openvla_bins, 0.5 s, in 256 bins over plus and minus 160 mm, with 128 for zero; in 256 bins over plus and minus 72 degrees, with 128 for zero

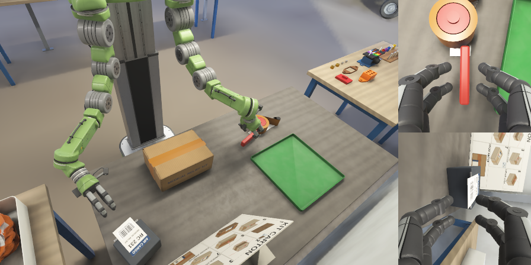R -334 283 817, 67 73 -11, 34 -43 -83, 33, tips 19 -25 147, 18 25 147, -18 25 147, -18 -25 147. L 269 -12 1142, 28 37 89, 70 55 -45, 40, tips 19 28 147, 18 -28 146, -18 -27 146, -18 28 146. Base. Camera 910, 7 -68 -73

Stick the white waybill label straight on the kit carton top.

144 146 127 128 128 128 43 128 133 128 128 124 128 128 124 128 128 132 128 128 128 128 128 128 128 81 128 128 128 128 128 128 128 128 128 128 128 128 128 128 128
